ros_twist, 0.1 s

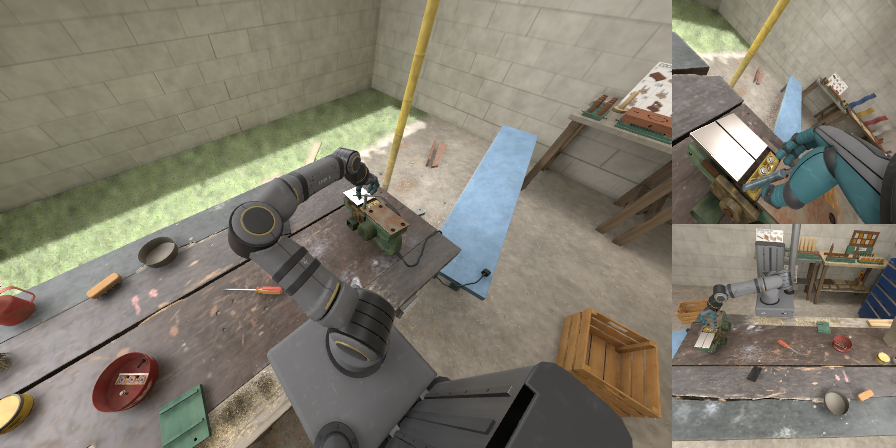R 386 -325 1006, 1 2 -100, -5 -100 -2, 35, tips 13 16 104, 20 63 105, 5 65 105. Base. Head -38 52. Camera -1 112 1560, 49 -39 -78, -62 -78 0

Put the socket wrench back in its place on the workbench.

twist: {linear: {x: -0.006, y: 0.008, z: -0.007}, angular: {x: 0.02, y: -0.02, z: 1.77}}
gripper: {position: 0.025}
thumb: {thumb_x: -0.003, thumb_y: -0.022, thumb_z: 0.002}
index: {index_x: 0.000, index_y: 0.000, index_z: 0.000}
middle: {middle_x: 0.000, middle_y: 0.000, middle_z: 0.000}
cmd_vel: {linear: {x: 0.000, y: 0.000}, angular: {z: 0.00}}
head: {pan: 0.00, tilt: 0.00}
